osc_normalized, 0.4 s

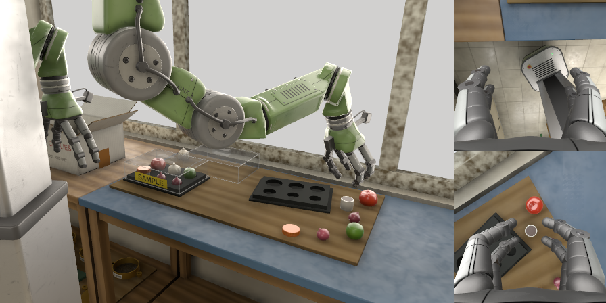R 382 -636 106, 21 -34 -92, -85 -53 0, 41, tips 18 -29 146, 18 28 147, -18 28 147, -18 -28 147. L 314 46 159, 1 -5 -100, -50 -86 3, 126, tips 18 74 147, 18 -74 147, -18 -74 147, -18 74 147. Base. Camera -479 -357 455, 94 4 -33, 4 -100 2

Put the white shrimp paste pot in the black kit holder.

[0.005, -0.009, -0.033, 0.000, 0.000, -0.005, 0.34, 0.000, 0.000, 0.000, 0.000, 0.000, 0.000, 0.000, 0.000, 0.000, 0.000, 0.000, 0.000, -0.002, 0.002, 0.001, 0.000, 0.000, 0.000, -1.00, 0.000, 0.000, 0.000, 0.000, 0.000, 0.000, 0.000, 0.000, 0.000, 0.000, 0.000, 0.000, 0.000, 0.000, 0.000]
